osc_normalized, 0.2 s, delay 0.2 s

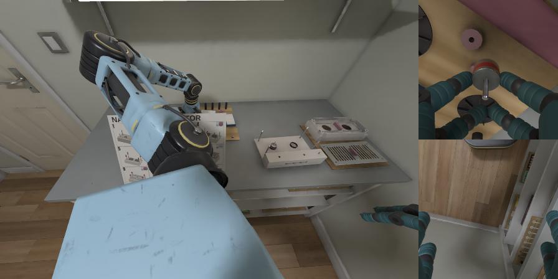R 411 -21 275, 0 0 -100, 0 100 0, 112, tips 19 -66 131, 19 66 131, -19 66 131, -19 -66 131. L 158 665 76, -6 20 -98, -95 -31 0, 23, tips 19 17 131, 19 -22 131, -19 -8 128, -19 8 128. Base. Head 72 49. Camera 76 77 578, 20 63 -75, 95 -30 0

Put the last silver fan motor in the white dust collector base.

[0.000, 0.000, 0.000, 0.000, 0.000, 0.000, -1.00, 0.000, 0.000, 0.000, 0.000, 0.000, 0.000, 0.000, 0.000, 0.000, 0.000, 0.000, 0.000, 0.000, 0.000, 0.000, 0.000, 0.000, 0.000, 0.86, 0.000, 0.000, 0.000, 0.000, 0.000, 0.000, 0.000, 0.000, 0.000, 0.000, 0.000, 0.000, 0.000, 0.000, 0.000, 0.000, 0.000]
